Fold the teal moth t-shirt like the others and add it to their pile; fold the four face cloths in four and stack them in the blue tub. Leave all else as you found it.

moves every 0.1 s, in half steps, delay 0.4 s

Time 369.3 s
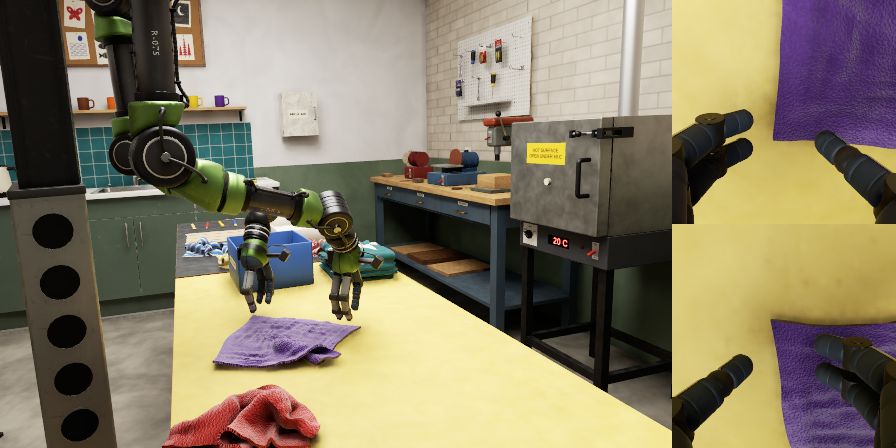C510 R502595517500600500459500409045t500468645i512530646m488530646e423505467 L449595536500600500473500404044t500531645i512470646m488470646e375505565

R498508499 L498508499
R497508500 L498508499
R497508500 L497508500
R497508500 L497508500
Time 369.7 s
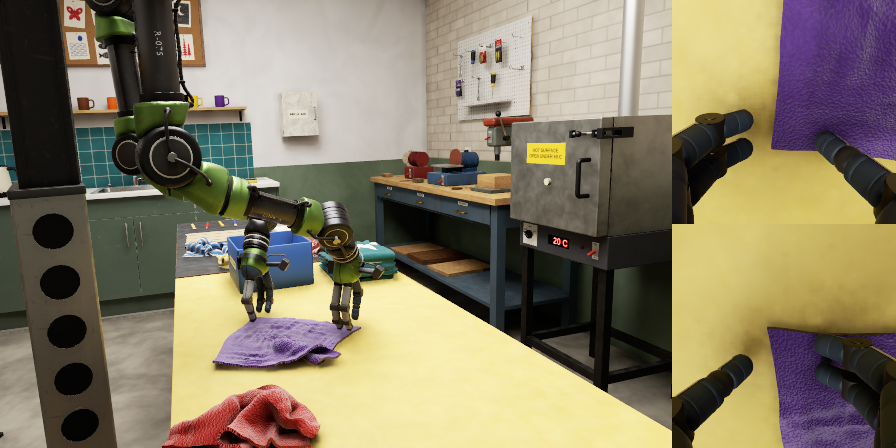C510 R502600517500600500459500409045t500468645i512530646m488530646e425505468 L448600536500600500474500404044t500531645i512470646m488470646e376505564

L497506500
R498504499 L497506500
hold
Lt500500501
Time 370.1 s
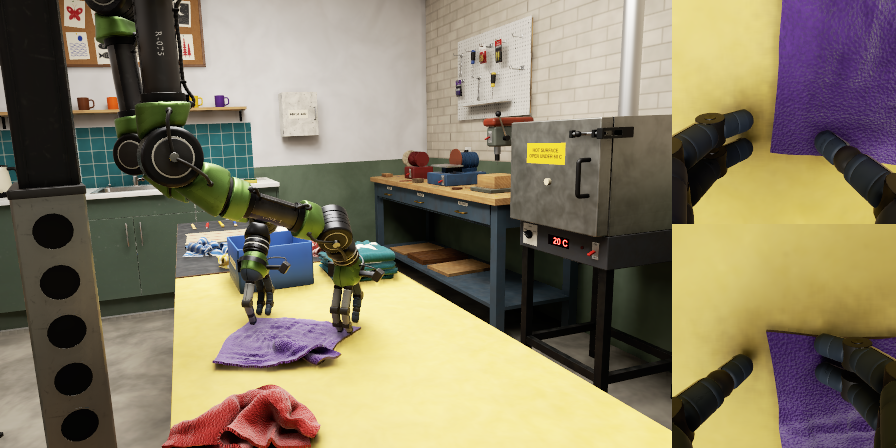C510 R502602517500600500459500409045t500468645i512530646m488530646e426505468 L448602536500600500474500404044t500531645i512470646m488470646e377505564

R497504500m500500501
Ri500500501
hold
hold
